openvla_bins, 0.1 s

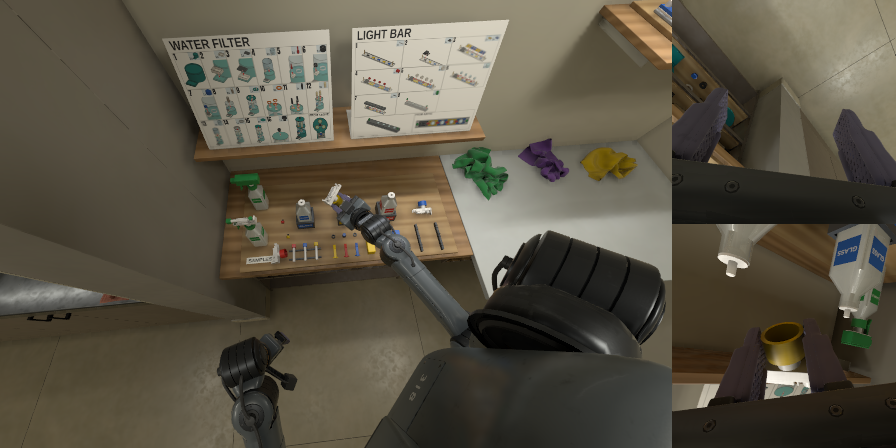R 7 -77 850, -50 -45 74, -64 77 3, 34. L -173 348 652, 0 43 90, -64 69 -33, 94. Base. Head -50 65. Camera 1815, 0 -43 -90

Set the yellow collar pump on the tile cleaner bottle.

135 121 136 131 103 143 66 128 128 128 128 128 128 255 128 128 128 128 128
